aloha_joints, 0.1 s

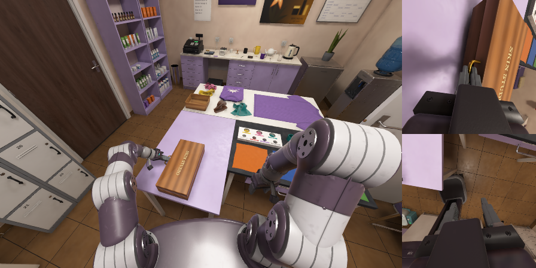R joints 26 -4 28 134 0 23 -27, 261 -285 1048, 0 0 -100, 3 -100 0, 56. L joints 17 66 27 50 55 51 -71, 582 200 875, 22 -60 -77, -27 -79 54, 8. Torso joints 794. Base. Camera 24 -5 1673, 70 -4 -71, -6 -100 0
[0.300, 1.146, 0.469, 0.875, 0.968, 0.890, -1.233, 0.08, 0.448, -0.072, 0.480, 2.331, -0.005, 0.401, -0.473, 0.60, 0.794, 0.000, 0.000, 0.000]

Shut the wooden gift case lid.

[0.303, 1.148, 0.469, 0.871, 0.969, 0.894, -1.247, 0.24, 0.448, -0.072, 0.480, 2.331, -0.005, 0.401, -0.472, 0.60, 0.794, 0.000, 0.000, 0.000]
